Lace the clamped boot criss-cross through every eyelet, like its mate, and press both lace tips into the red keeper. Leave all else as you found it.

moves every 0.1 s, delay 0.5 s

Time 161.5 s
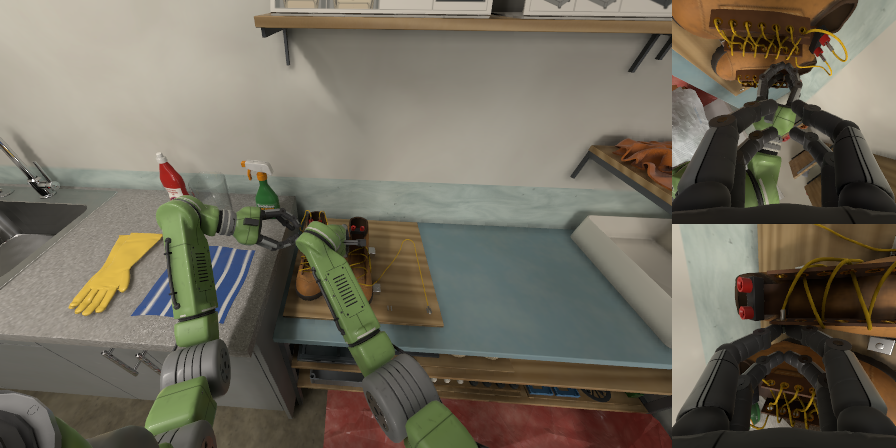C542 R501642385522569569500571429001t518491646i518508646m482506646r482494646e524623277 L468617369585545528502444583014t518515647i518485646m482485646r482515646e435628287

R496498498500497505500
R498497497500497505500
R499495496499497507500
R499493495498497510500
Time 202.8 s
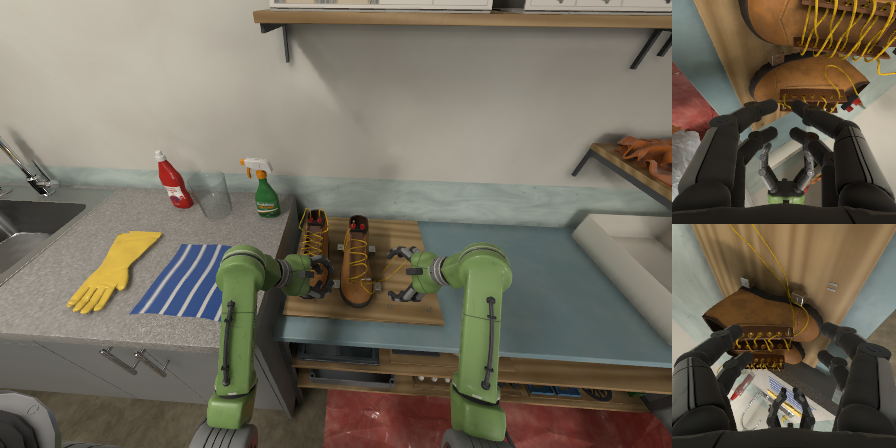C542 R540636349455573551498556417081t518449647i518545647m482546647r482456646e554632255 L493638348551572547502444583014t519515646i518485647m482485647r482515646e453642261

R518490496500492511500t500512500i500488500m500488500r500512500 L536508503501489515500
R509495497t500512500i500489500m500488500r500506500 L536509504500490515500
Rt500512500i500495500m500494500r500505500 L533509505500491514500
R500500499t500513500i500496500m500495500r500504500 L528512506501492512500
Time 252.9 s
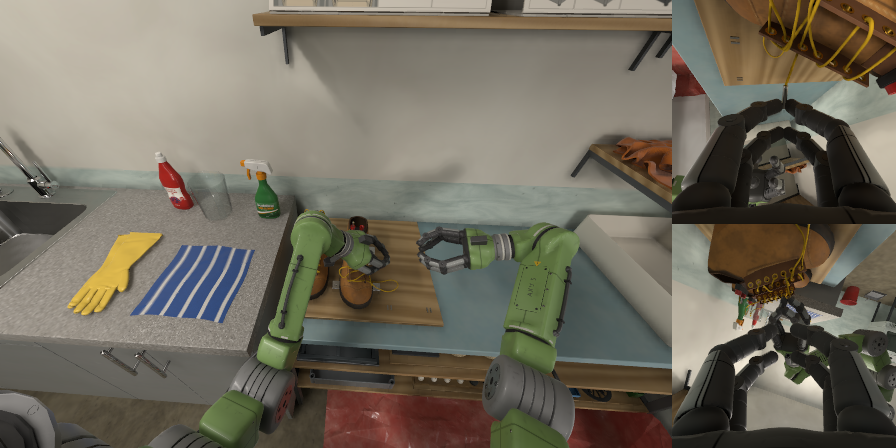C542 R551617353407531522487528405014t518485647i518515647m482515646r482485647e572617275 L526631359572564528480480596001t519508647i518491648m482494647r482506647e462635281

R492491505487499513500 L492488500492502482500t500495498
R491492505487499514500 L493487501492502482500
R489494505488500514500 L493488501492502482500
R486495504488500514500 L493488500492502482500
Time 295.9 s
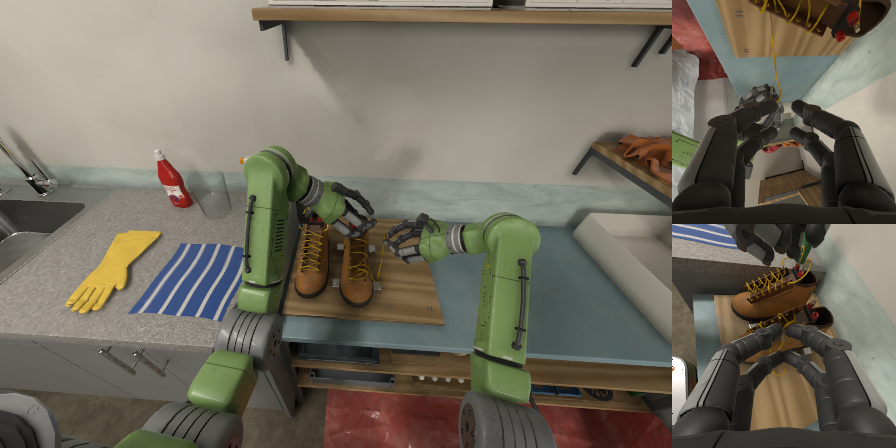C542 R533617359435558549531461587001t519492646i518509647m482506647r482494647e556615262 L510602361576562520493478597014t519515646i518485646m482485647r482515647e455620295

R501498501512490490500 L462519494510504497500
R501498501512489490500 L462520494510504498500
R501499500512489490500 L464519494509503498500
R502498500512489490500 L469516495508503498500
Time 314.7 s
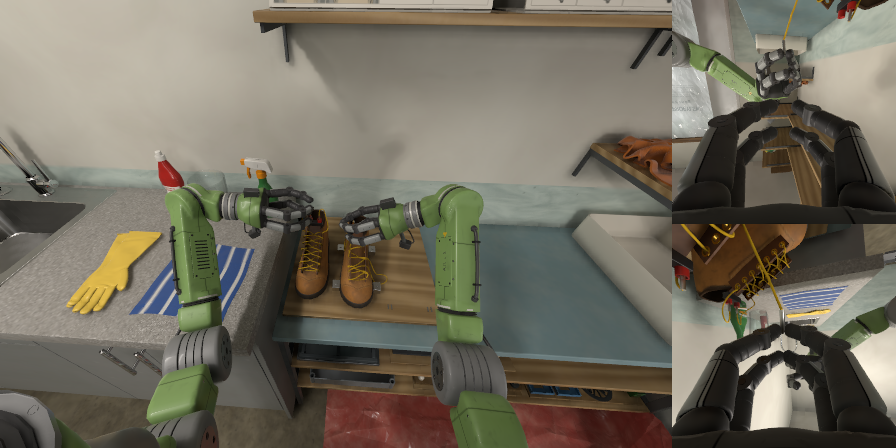C542 R506605363410538520474489404001t518491646i518508646m482505648r482493647e554620284 L482588362600506505494507600014t519515646i518485646m482485647r482515647e436623293

R509479497494499519500t500504499i500495498m500492497r500508497 L523503496492501493500
R508479497494499519500 L522506496493500493500
R508480497494498518500i500494498m500491496 L521506496493500494500
R508480497494498517500t500505498i500493497m500490495r500510496 L521506496494501495500
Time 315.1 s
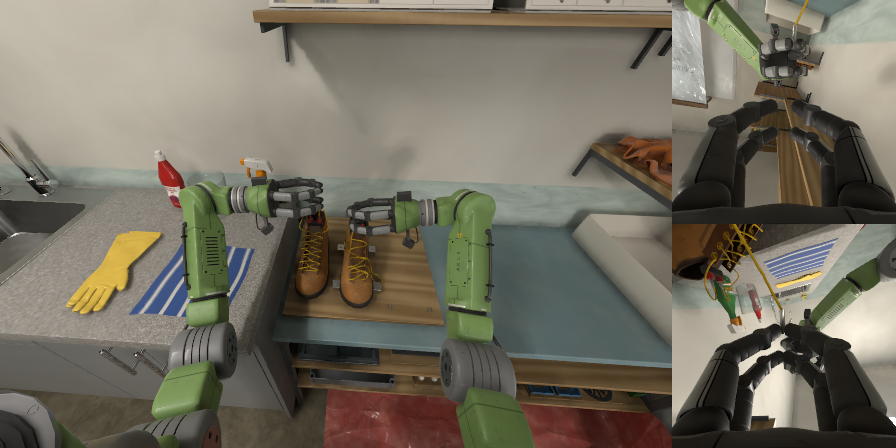C542 R509596362403517516480476405001t518490646i518508646m482505648r482493647e558620284 L488582362600493504498526597014t519515646i518485646m482485647r482515647e439623293

R506485498496499513500i500494498m500491496r500509497 L516504496495501496500
R504494499498500507500i500493498m500490496r500510496 L508502497
Rt500504498i500494498m500491496r500509496 L502501498
Ri500495498m500492497r500508497
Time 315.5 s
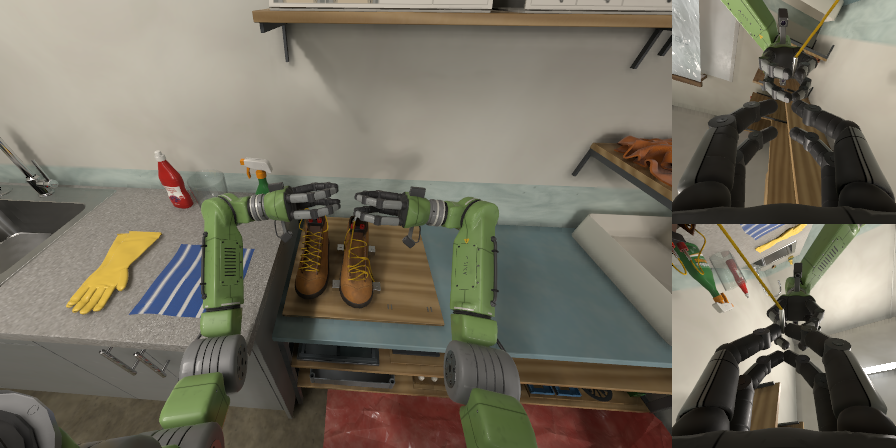C542 R512586361401491514490464407002t518491647i518508646m482505648r482493647e559621283 L497584361599483504502537593014t519515646i518485646m482485647r482515647e444627289

hold
hold
hold
R501500498
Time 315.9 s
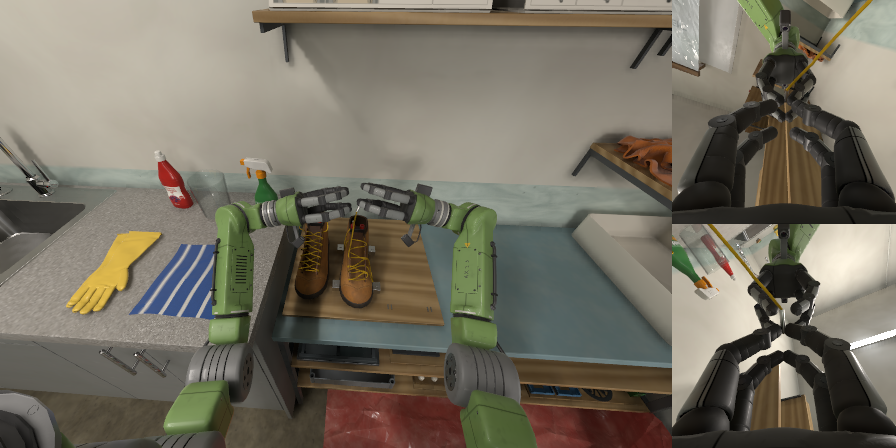C542 R513582361403480514496459409001t518491647i518508647m482505648r482493648e559622282 L501585360598480504504541591014t519515646i518485646m482485647r482515647e446629287

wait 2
R501500499
hold
L505501499
L510503498
L513504497
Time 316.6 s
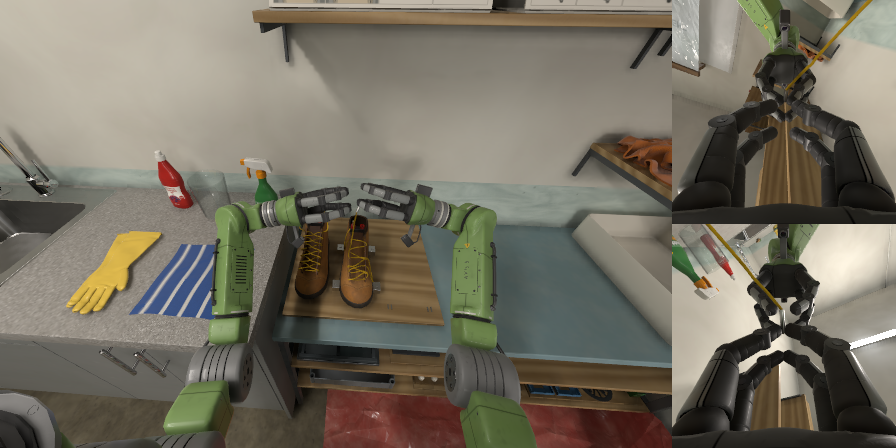C542 R513582361403480514496459409002t518491647i518508647m482505648r482493648e559622282 L501585360598480504504541591014t519515646i518485646m482485647r482515647e446629287

L514505497
L511504498
hold
hold
L501500499
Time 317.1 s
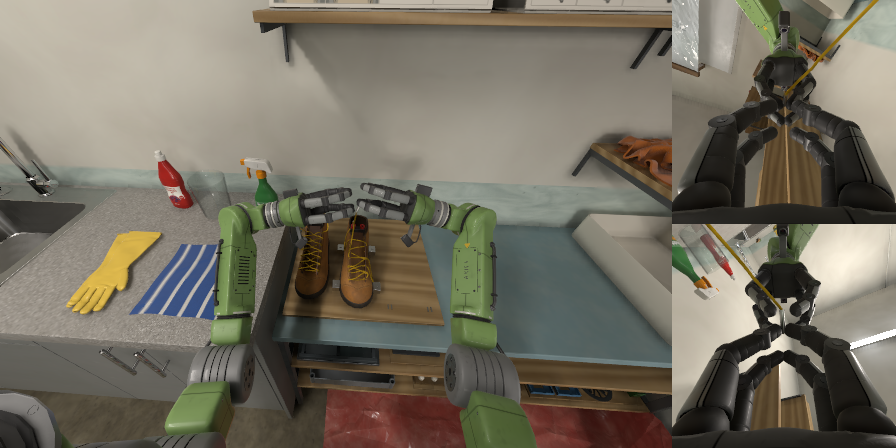C542 R513582361403480514496459409002t518491647i518508647m482505648r482493648e559622282 L504586360598480504504541591014t519515646i518485646m482485647r482515647e447629287

hold
hold
Lt500496500i500504500m500505500r500495500
hold
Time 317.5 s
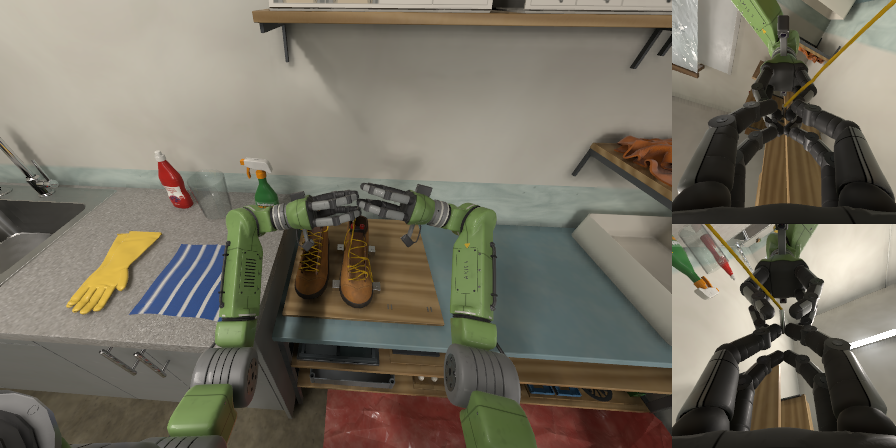C542 R513582361403480514496459409002t518491647i518508647m482505648r482493648e559622282 L506587360598480504504541591014t519515646i518485646m482485647r482515647e448630286

Lt500496500m500505500r500495500
Lt500496500i500504500m500506500r500495500
Lt500496500i500504500m500505500r500495500
Lt500496501m500505500r500495500
Lt500501500i500499500m500506500r500495500
Lm500506500r500494500
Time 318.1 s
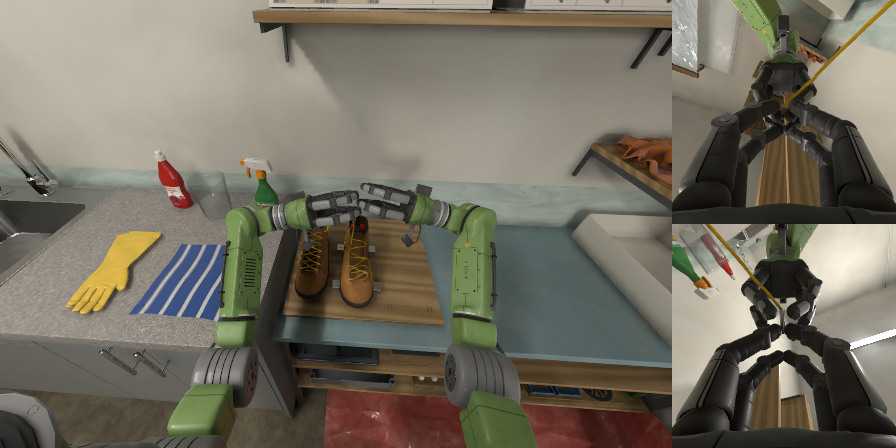C542 R513582361403480514496459409002t518491647i518508647m482505648r482493648e559622282 L506587360598480504504541591006t519511646i518489646m482490647r482510647e448630286

Lt500501499m500507499r500493499
Lt500494498i500506498m500507496r500493496
Lt500491498i500510497m500511494r500489494
Lt500492498
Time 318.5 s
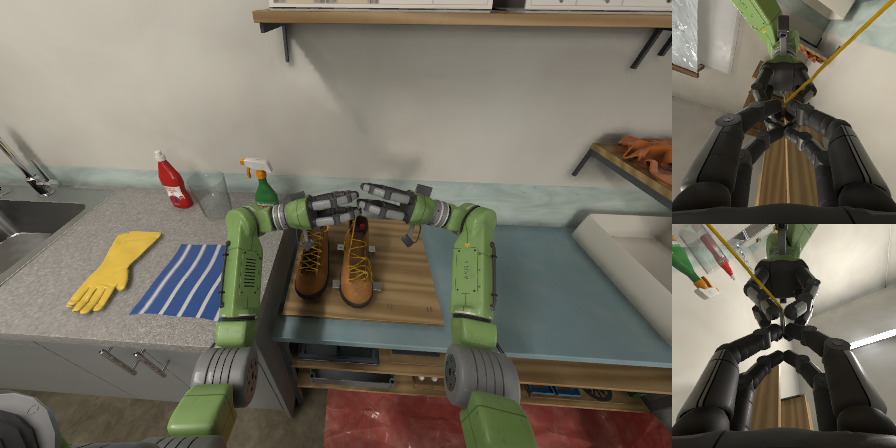C542 R513582361403480514496459409002t518491646i518508647m482505648r482493648e559622282 L506587360598480504504541591003t519509647i518490647m482493648r482507647e448630286

Lr500490495
Lt500493497
Li500509496r500489495
hold
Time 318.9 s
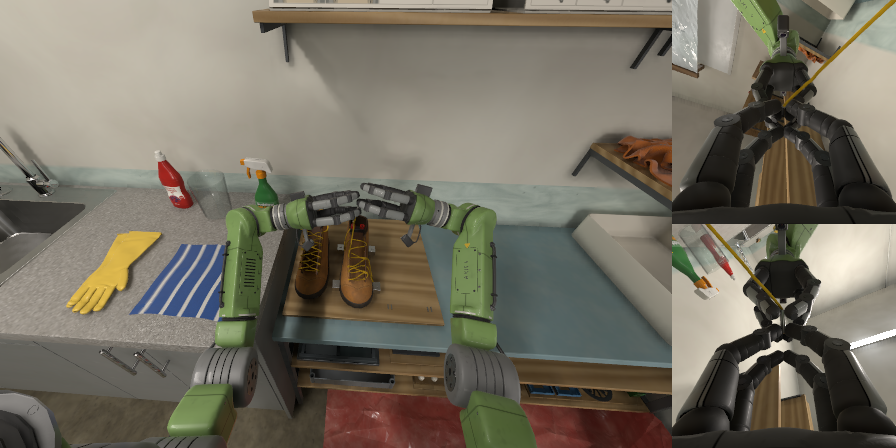C542 R513582361403480514496459409002t518491646i518508647m482505648r482493648e559622282 L506587360598480504504541591001t519508647i518490646m482495648r482506648e448630286

hold
Rt500501499i500497498m500496498r500504498
Rt500499500i500499500m500499500r500501500
Ri500501500m500501500r500499500
Rt500499500i500502500m500502500r500498500
Rt500498500i500503500m500502500r500498500
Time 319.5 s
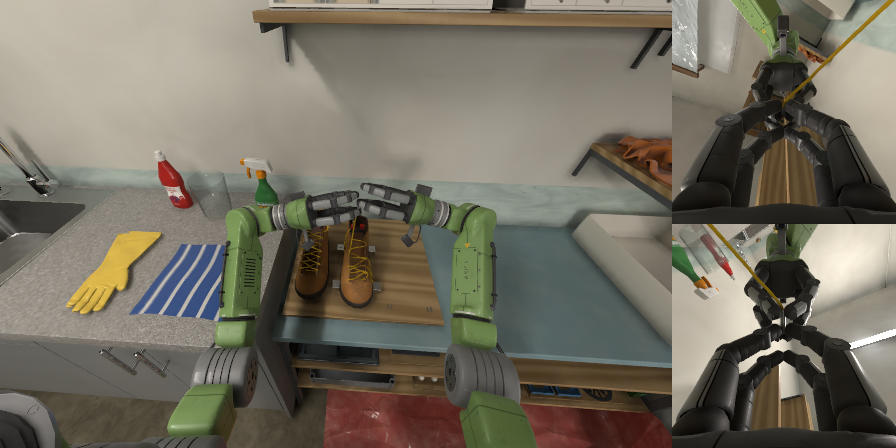C542 R513582361403480514496459409002t518491646i518508647m482505648r482493648e559622282 L506587360598480504504541591001t519507647i518490647m482495648r482506647e448630286

Rt500497500i500503500m500503500r500497500
Rt500495500i500505500m500509499r500493499
Rt500497500r500494499
Rt500499500m500506499r500496499
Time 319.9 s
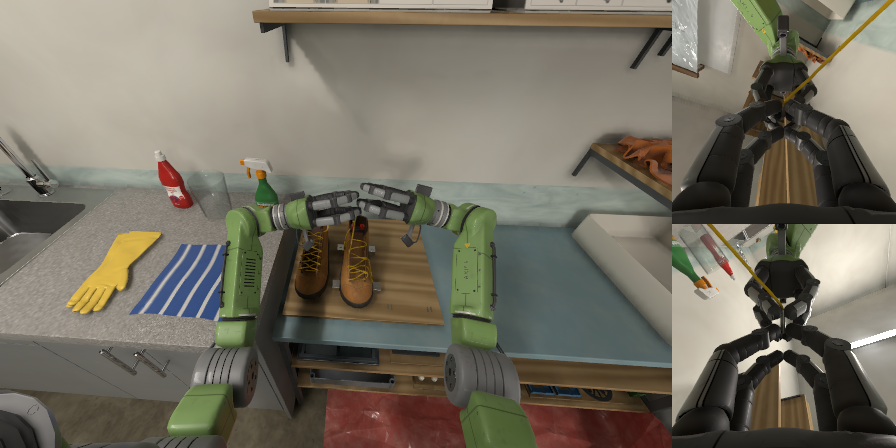C542 R513582361403480514496459409005t518489647i518510647m482507648r482491648e559622282 L506587360598480504504541591001t519507647i518490647m482495648r482506647e448630286

Ri500501500
hold
hold
R510504497 L500508502504499505500t500491496i500513495m500514493r500486493
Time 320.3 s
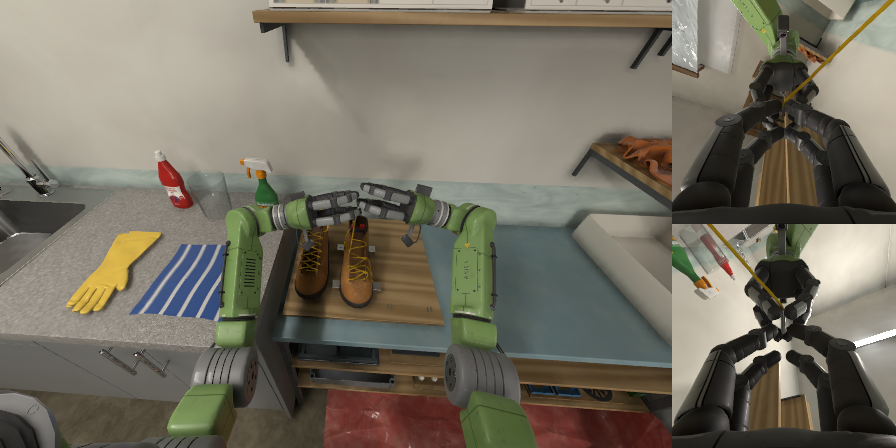C542 R513582361403480514496459409013t518485647i518514647m482513647r482486647e559622282 L506587360598480504504541591001t519507647i518490647m482495648r482506647e448630286

R519508495501500499500 L498516505508498511500t500490495i500514494m500515492r500485492
R524512495505500496500 L497520506509497515500
R525514496509500492500 L497521506510497516500
R524515497511500489500 L497520506510498516500r500485493
R521515498512501488500 L497520507510498517500
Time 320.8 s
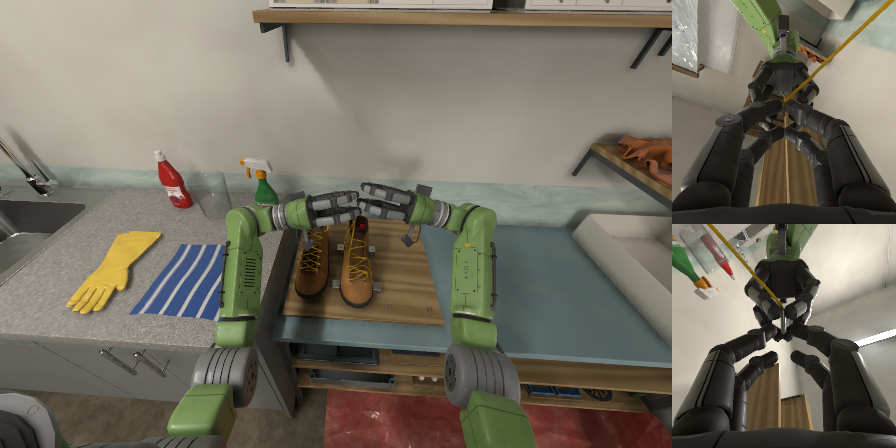C542 R514582361403480514496459409014t518485647i518515647m482515647r482485647e559623282 L506588360598483504503539592001t519507647i518490647m482495648r482506647e448630287

R518514498513501487500 L497521507510498517500
R518514497513500487500 L497521506510498516500
R519515497513500487500 L498521506510497516500
R519515498513501487500 L498521506510497516500
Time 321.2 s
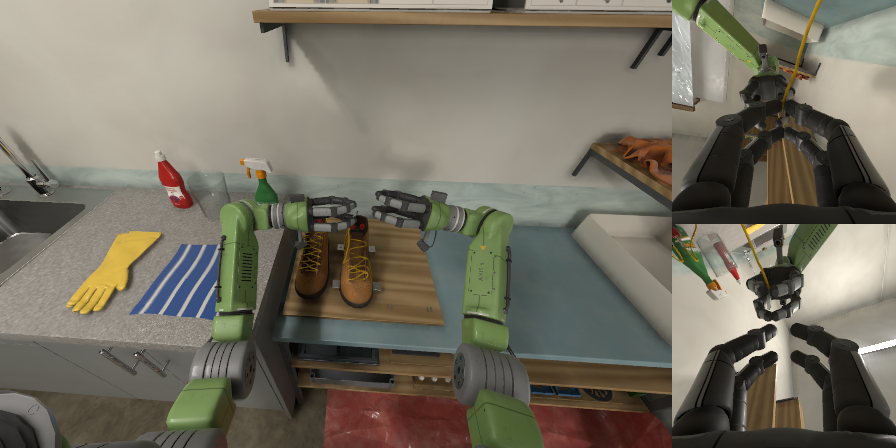C542 R524588359401489513491470405014t518485647i518515647m482515647r482485647e564622283 L504597364600504507492524597000t519507646i518490647m482495647r482506647e446628289

R518514497512501487500 L498521506510498516500
R519514497512501487500 L498521506511498517500
R518515497513500486500 L498520506511497517500
R518515497513500487500 L499521505510497516500
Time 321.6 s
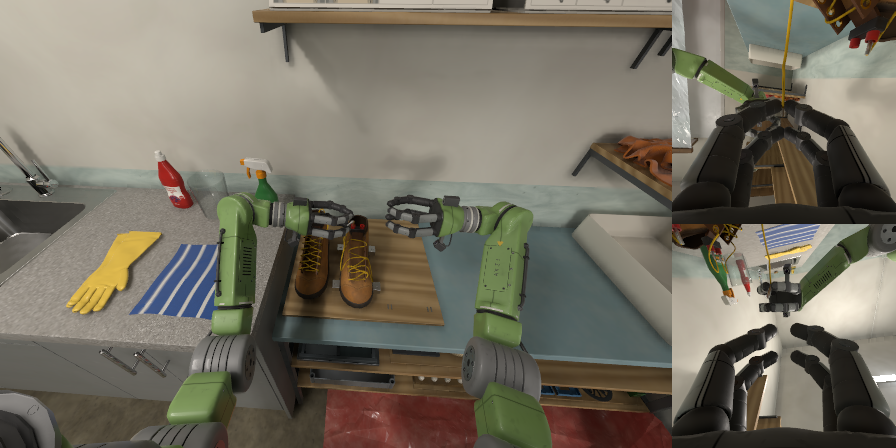C542 R532595359401505513487490401014t518485647i518515647m482515647r482485647e568620284 L503607367596525513485507599000t519507646i518490647m482495647r482506647e447627291

R518514497513501487500 L501520504510497516500
R518515498513501487500 L503519503510498516500
R519515497513501487500 L504518502510498516500
R519516497513501487500 L506517501510497516500
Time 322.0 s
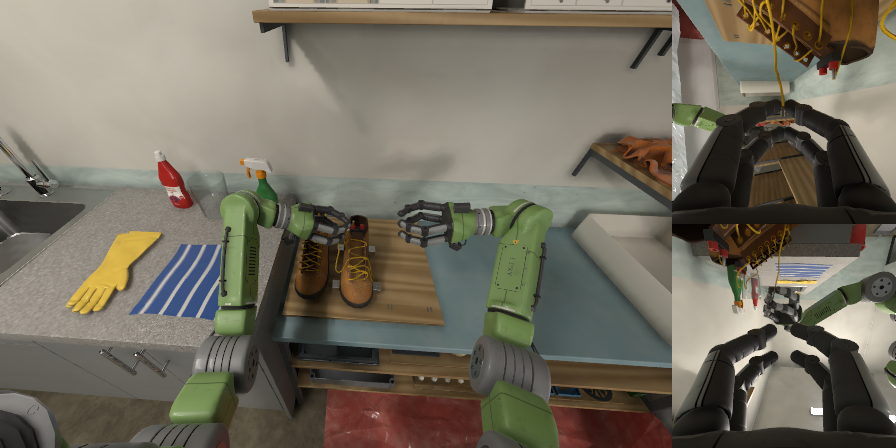C542 R540603358404524517486514402014t518485647i518515647m482515647r482485647e571619283 L501618371585547523482485597000t519507646i518490647m482495647r482506647e448627290

R518515497513501487500 L508516500510497516500
R517515497512500487500 L509516499510497516500
R517514497512500488500 L513516499510498516500
R516513497511501489500 L518514498510498515500
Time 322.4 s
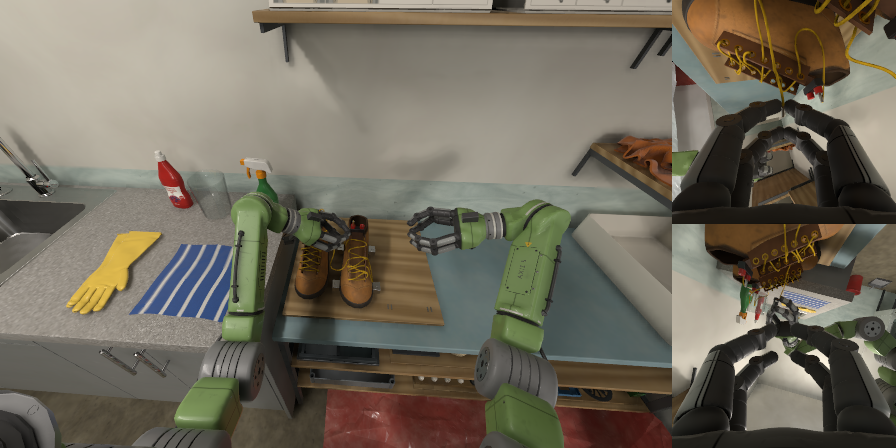C542 R547609358410536524488533406014t518485647i518515647m482515647r482485647e573620281 L501625373574559532485469594000t519507646i518490647m482495647r482506647e452629288

R510509498507501493500 L524511497508498512500
L526507497506498508500
R501500499 L522508498503499505500
L517511499502500503500
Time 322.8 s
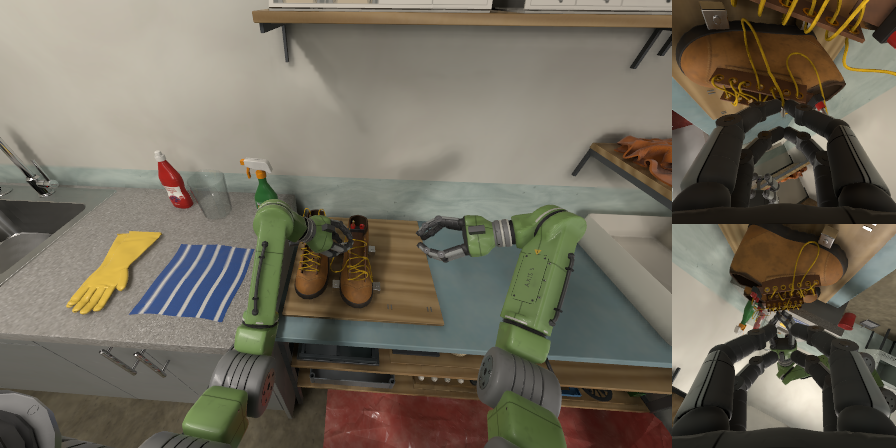C542 R555616357419548533497553415014t518485647i518515647m482515647r482485647e573623278 L505633374556570545492451587000t519507646i518490647m482495647r482506647e457633284

L510513501
L504514501
L501509500
hold
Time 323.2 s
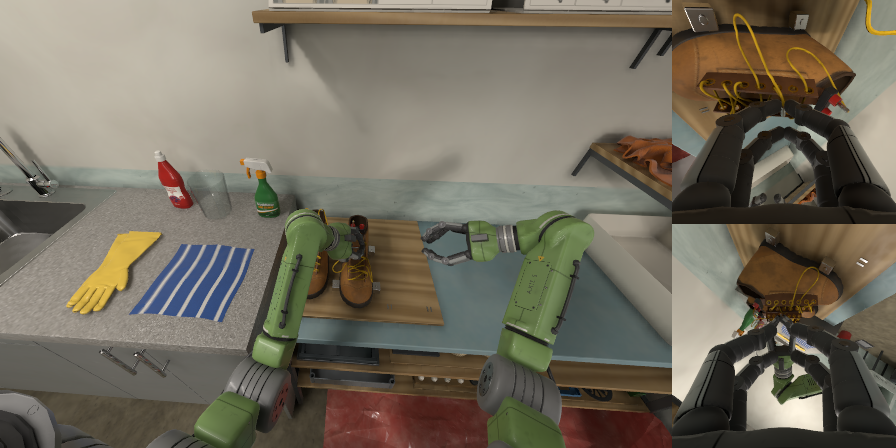C542 R556617357421550535499556417014t518485647i518515647m482515647r482485647e573625277 L513637373547572551496444583000t519507646i518490647m482495647r482506647e463634281

hold
hold
hold
hold
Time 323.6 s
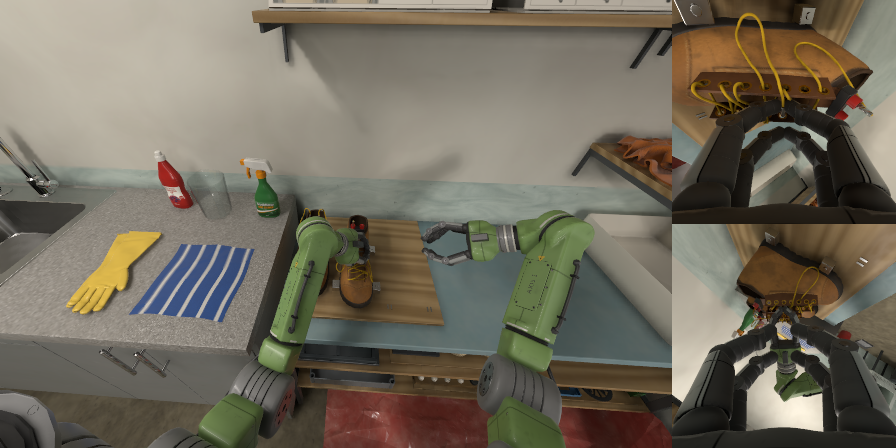C542 R556617357421550535499556417014t518485647i518515647m482515647r482485647e573625277 L515642374547572552497443582000t519507646i518490647m482495647r482506647e464636279

hold
L503501500
L505502500500500499500
L506502500500501498500
L507501499500501498500
L506501499500500500500
L506501499500499501500
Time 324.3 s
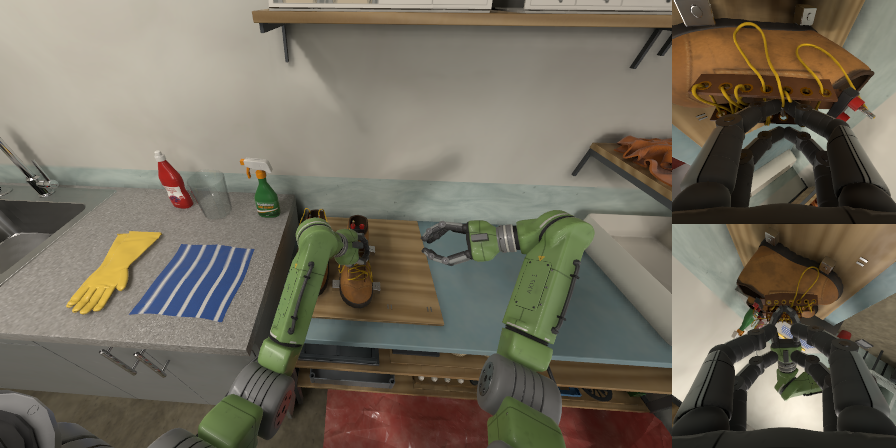C542 R556617357421550535499556417014t518485647i518515647m482515647r482485647e573625277 L516642374547572552497443582000t519507646i518490647m482495647r482506647e464636279

L506501500500498502500
L506501500500497503500
L506502500500497504500
L506502499500498503500
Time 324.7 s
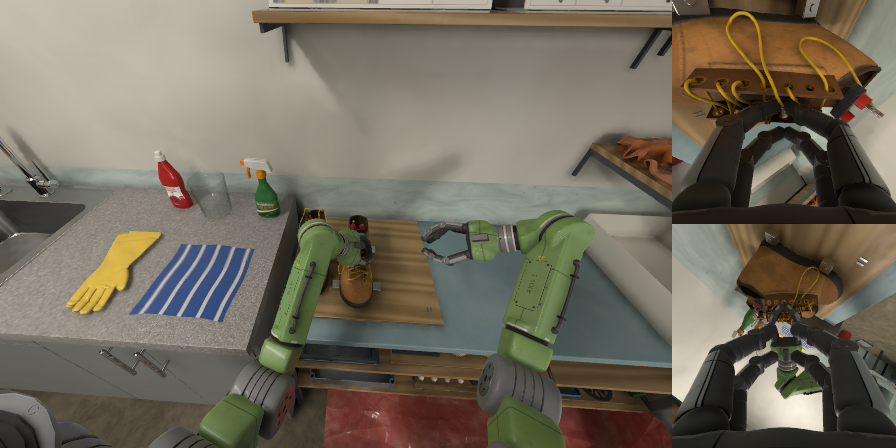C542 R556617357421550535499556417014t518485647i518515647m482515647r482485647e573625277 L518642374548571551496443582000t519507646i518490647m482495647r482506647e464636279

hold
hold
hold
hold
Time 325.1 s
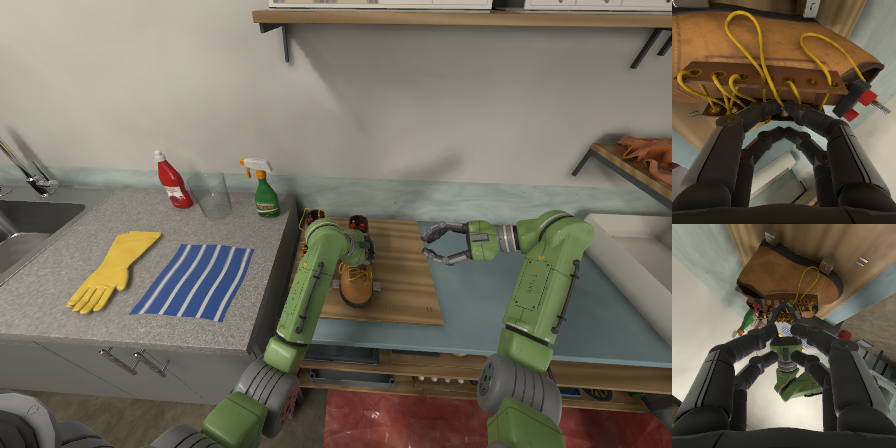C542 R556617357421550535499556417014t518485647i518515647m482515647r482485647e573625277 L520643375543573553495443582000t519507646i518490647m482495647r482506647e466635280

Lt500495497i500509496m500509495r500490495
Lt500502499i500501498m500498498r500501498
Lt500507500i500495500m500491499r500508499
L503500499t500507500i500494500m500491500r500509500
Lt500506501i500493502
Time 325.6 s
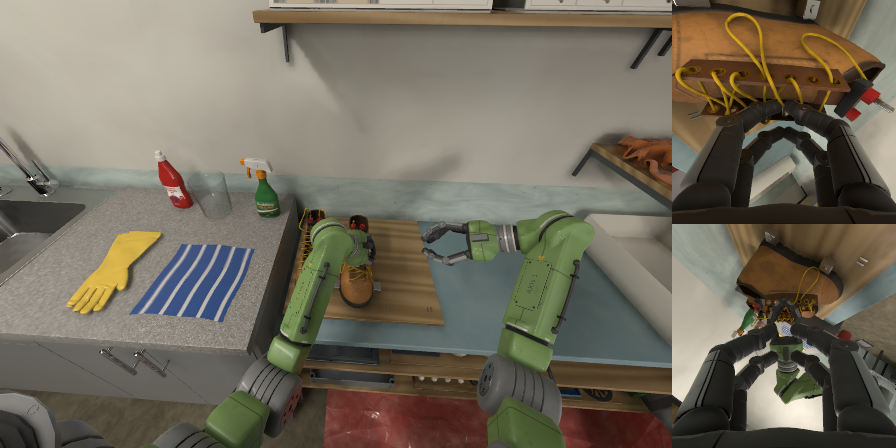C542 R557617357421550535499556417014t518485647i518515647m482515647r482485647e573625277 L520643375542574553495443582000t519507646i518491647m482495647r482506647e467635280

Lt500502501i500492502
Li500492502
Lt500499500i500492502
Li500492502
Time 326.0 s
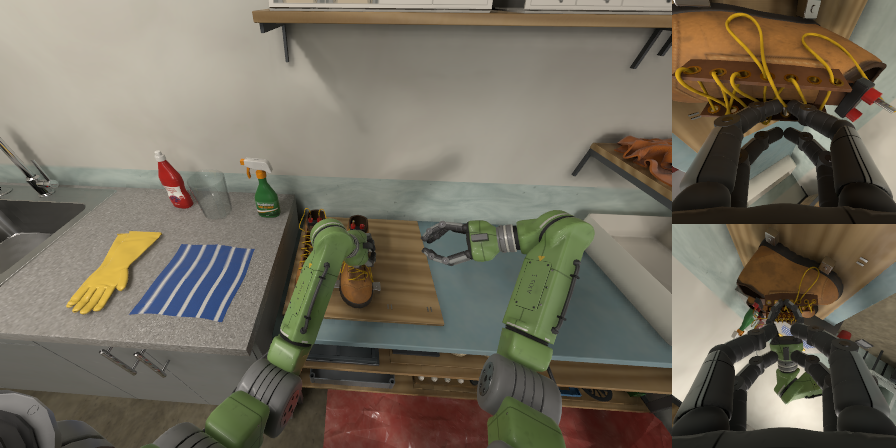C542 R557617357421550535499556417014t518485647i518515647m482515647r482485647e573625277 L520643375542574553495443582007t519513646i518490645m482489646r482511646e467635280

hold
L502500498500500500500i500492502
hold
L503501498
hold
L502499497i500492503
L501496495500499500500
L501492492500498503500
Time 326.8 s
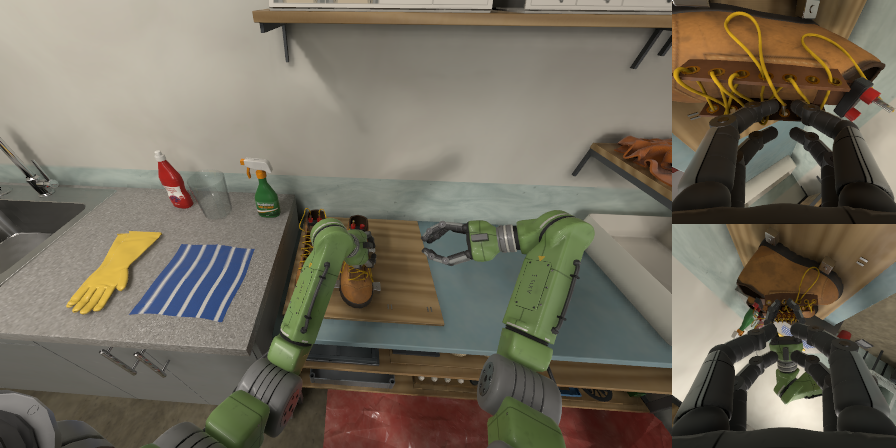C542 R557617357421550535499556417014t518485647i518515647m482515647r482485647e573625277 L520643375542574553496443582013t519515647i518486646m482485647r482515647e467634280

L503489490500496507500
L506489490499494511500i500495501
L508491492499492514500i500497501
L511495495499491516500i500503499
L513499498499491517500i500505498
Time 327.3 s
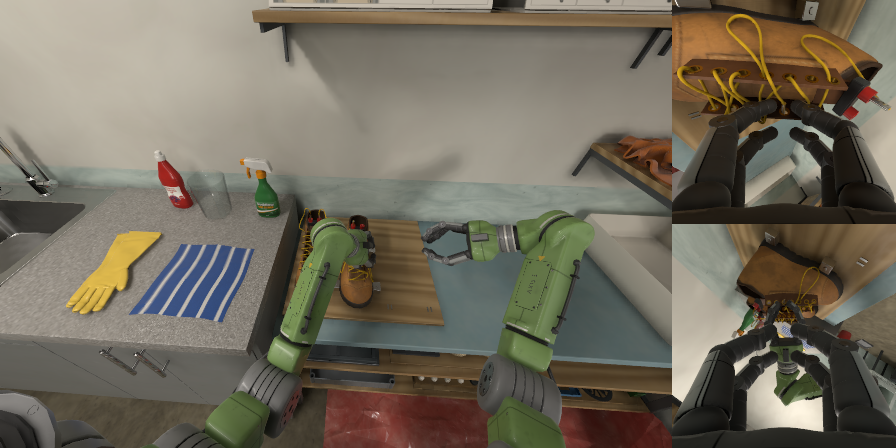C542 R557617357421550535499556417014t518485647i518515647m482515647r482485647e573625277 L520641373540574554496443582015t519515647i518483648m482485647r482515647e468634279

L515501500499491517500i500506498
L515502500499492516500
L513505502499493514500
L509509504500494511500
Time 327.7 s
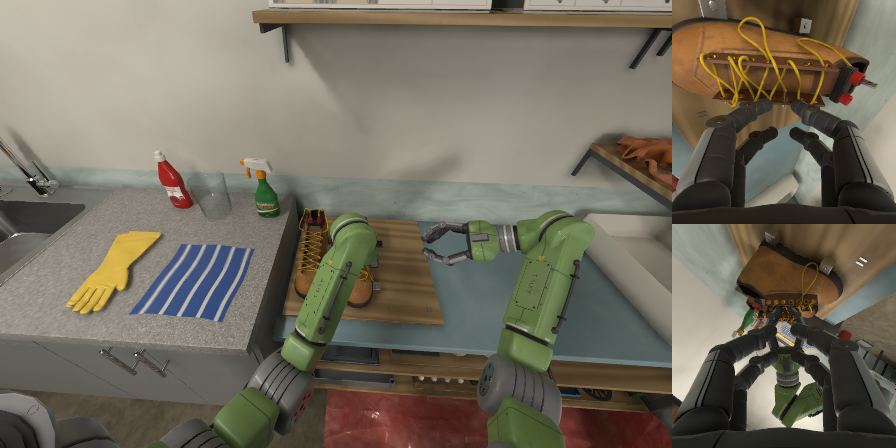C542 R556617357421550535499556417014t518485647i518515647m482515647r482485647e573625277 L522638371516581557498443582018t519515647i518480648m482485647r482515647e475630281

L505512506
L501513507
L498511507500500500500
L497508505
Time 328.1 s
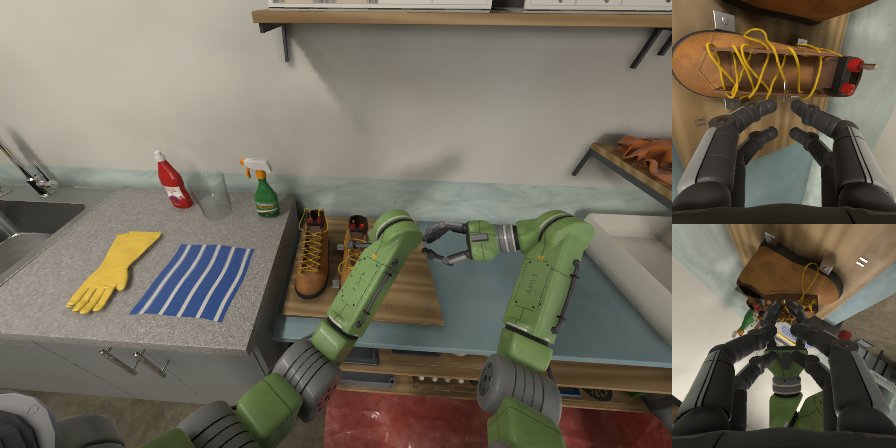C542 R556617357421550535499556417014t518485647i518515647m482515647r482485647e573625277 L527639371493583556501444583014t519515647i518485647m482485647r482515647e487622284

hold
L501502499
hold
hold
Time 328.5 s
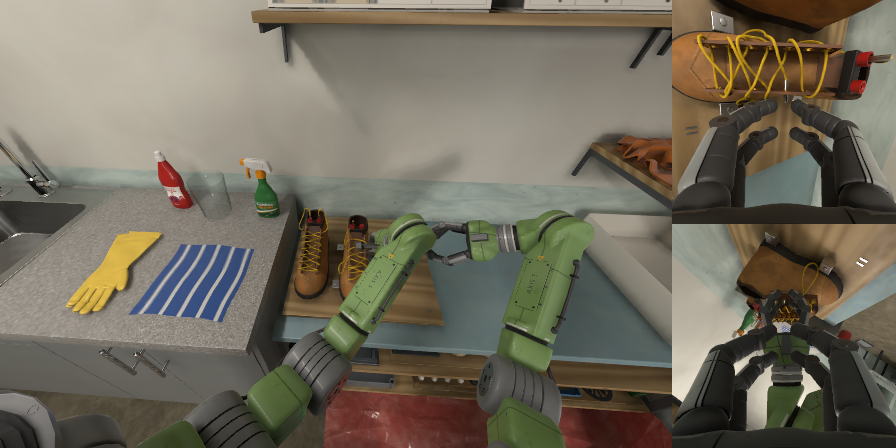C542 R556617357421550535499556417014t518485647i518515647m482515647r482485647e573625277 L527644375487582555501444583014t519515647i518485647m482485647r482515647e489621286

hold
hold
hold
L500500499
hold
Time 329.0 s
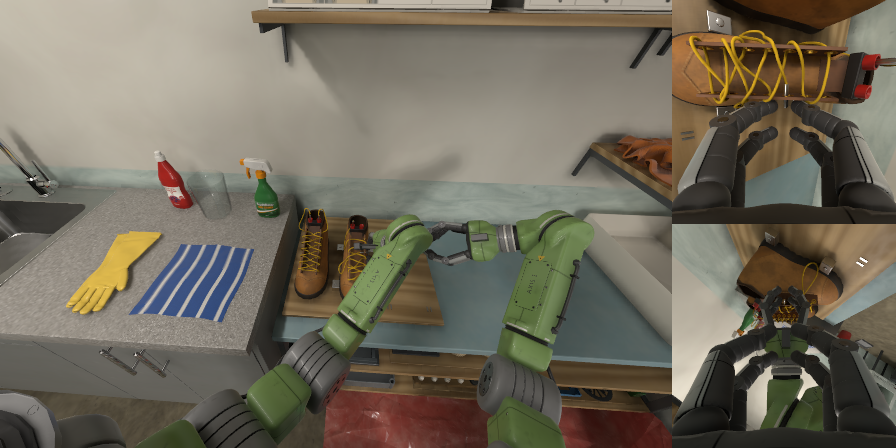C542 R556617357421550535499556417014t518485647i518515647m482515647r482485647e573625277 L526645375487582556501444583013t519515647i518485647m482485647r482515647e488621286

hold
L500500499
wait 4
Lt500494500i500505500m500505500r500495500
hold
Lt500494500i500505500m500505500r500495500
L500501500t500494500i500506500m500505500r500495500
Lt500499500i500506500m500505500r500495500
Lt500500499i500501499m500505500r500495500
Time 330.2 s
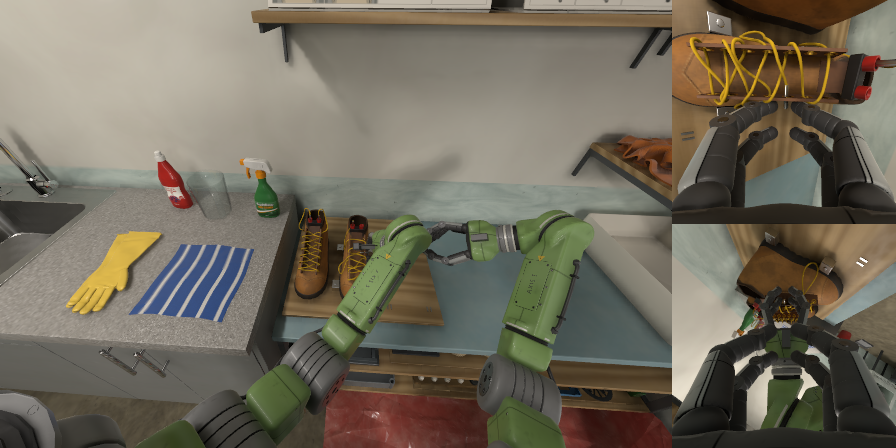C542 R556617357421550535499556417014t518485647i518515647m482515647r482485647e573625277 L526645375487582556501444583013t519515647i518485647m482485647r482515647e488622286

Lm500506500r500495500
Lm500506500r500494500
Lm500507499r500493499
Lt500495498i500507498m500507496r500493496
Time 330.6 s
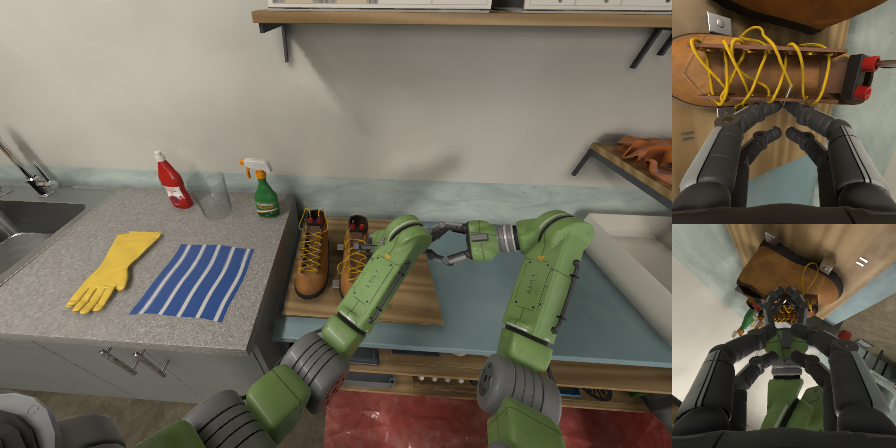C542 R556617357421550535499556417014t518485647i518515647m482515647r482485647e573625277 L526645375488582556501444583003t518508648i518489648m482491647r482509647e488622286

Lt500492497i500512496m500513493r500488493
Lt500492497i500512495r500487493
L502499499500501499500
L505498498500502497500
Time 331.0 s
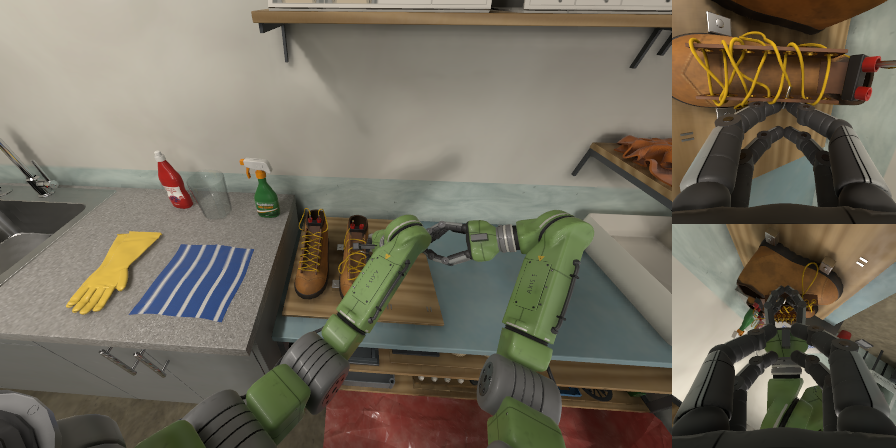C542 R556617357421550535499556417014t518485647i518515647m482515647r482485647e573625277 L526645375487582556501444583004t518509647i518489647m482494649r482507648e488622286

L507497498500503496500i500509496m500511495r500489495
L508497498500504496500t500496499i500506498m500507497r500492497
L507498499500504496500r500493497
L506498499500503495500
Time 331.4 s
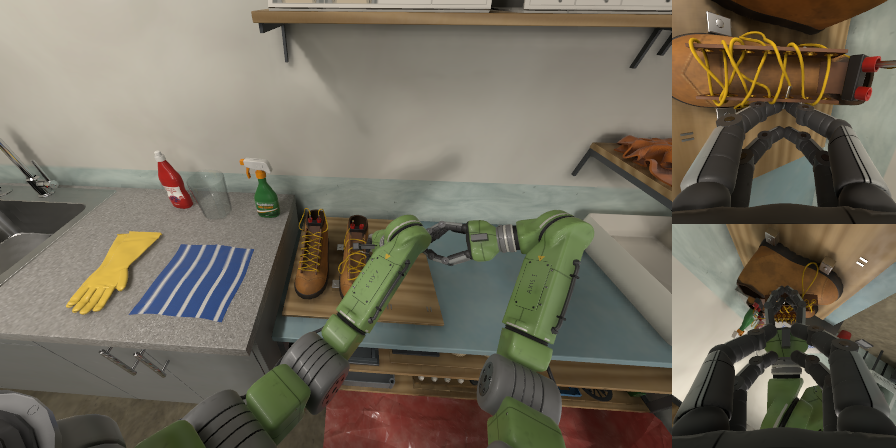C542 R556617357421550535499556417014t518485647i518515647m482515647r482485647e573625277 L526645375488582556501444583001t518508647i518491647m482495648r482506647e488622286

L505497497500503495500i500506498
L504496496499503494500
L502493495498502492500
L501489493496501489500
